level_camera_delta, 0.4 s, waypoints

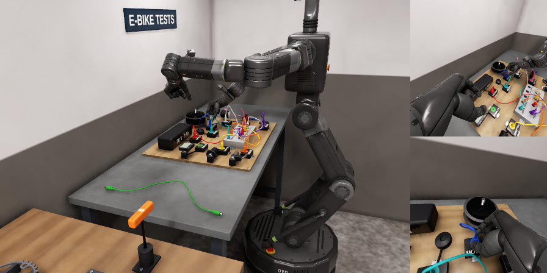R 17 527 1684, -34 90 -28, -62 0 78, 8, tips 15 30 124, 15 64 126, 7 43 71, -10 41 62, -22 39 56. L -86 307 1291, 45 82 36, 62 0 -78, 11, tips 15 -29 125, 15 -66 126, 6 -43 74, -10 -40 66, -22 -39 59. Base. Camera 1421, -1 35 94, 100 2 0

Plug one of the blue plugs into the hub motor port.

R499494497513500483499t500500500i500500500m500500503r500500502l500500502 L500500500500500500501t500501500i500500500m500500500r500500500l500500500 B500500500
